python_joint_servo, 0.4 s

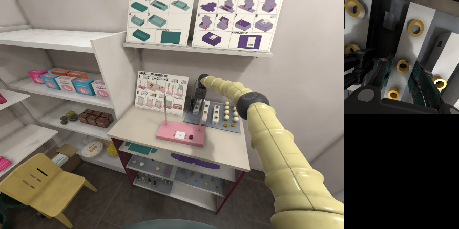R joints 92 11 60 33 121 74 32, 1048 -156 38, 2 8 -100, -25 -96 -8, 41. Torso joints 677. Base. Camera 136 4 677, 78 4 -63, 5 -100 0
arm.servo_j([1.609, 0.192, 1.049, 0.574, 2.109, 1.291, 0.550])
arm.gripper.move(0.041)
torso.move(0.677)
base.move(0.000, 0.000, 0.000)

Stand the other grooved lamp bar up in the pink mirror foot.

arm.servo_j([1.727, 0.281, 1.026, 0.797, 2.059, 1.230, 0.663])
arm.gripper.move(0.001)
